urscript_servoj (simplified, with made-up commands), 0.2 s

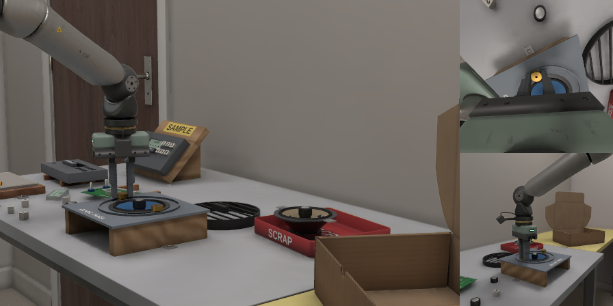R joints -12 6 2 115 0 59 126, 435 97 78, 0 0 -100, 93 -37 0, 21. Torso joints 361. Camera -320 -1269 408, 60 79 -16, 80 -60 0
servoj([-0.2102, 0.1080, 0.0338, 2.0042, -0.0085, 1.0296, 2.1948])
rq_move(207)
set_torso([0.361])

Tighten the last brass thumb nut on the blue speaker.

servoj([-0.2117, 0.1091, 0.0319, 2.0056, -0.0081, 1.0274, 2.2189])
rq_move(255)
